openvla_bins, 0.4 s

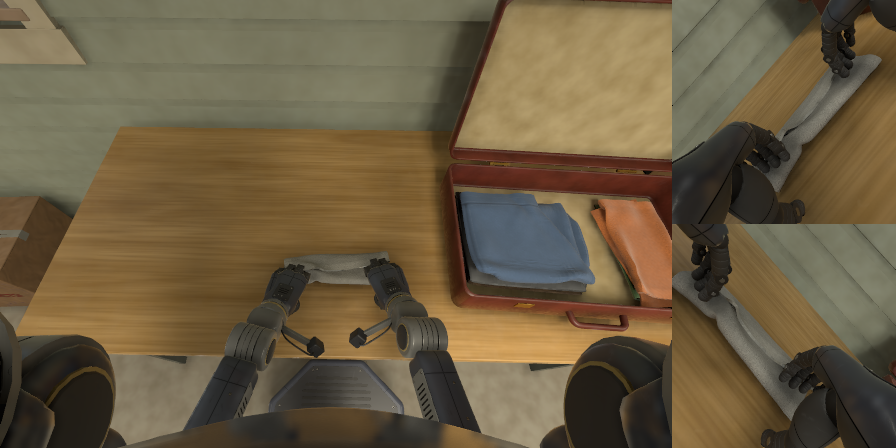R 96 155 755, 0 30 95, -29 -91 29, 58, tips 14 11 124, 21 83 126, 4 84 125, -12 84 122, -27 86 109. L -90 165 747, 0 29 96, -32 91 -28, 47, tips 15 -16 124, 21 -78 126, 4 -78 125, -13 -79 122, -28 -80 110. Base. Head 1 60. Camera 1560, 0 -50 -87

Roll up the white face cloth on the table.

128 126 130 130 128 128 194 129 123 128 128 133 128 128 133 128 128 133 128 128 132 127 127 126 130 130 128 128 179 128 134 128 128 122 128 128 121 128 128 122 128 128 121 128 128 128 128 128 128
